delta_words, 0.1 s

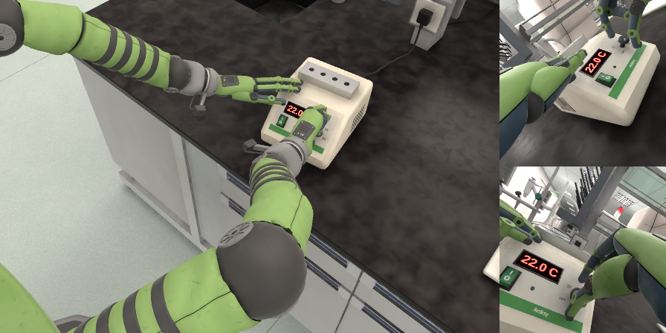R 155 781 712, 37 75 55, 45 -66 60, 23, tips 16 13 147, 15 67 144, 6 35 80. L 14 828 818, 39 91 15, -89 41 -18, 32, tips 63 -122 85, 27 -163 111, 4 -175 118. Camera 885, 0 79 62, 100 0 0

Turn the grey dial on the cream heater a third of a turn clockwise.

R right 0 close 6t499505500i500495500m500499500 L left 1 down 6 near 1 tipleft 1 close 15i500504505m499504505
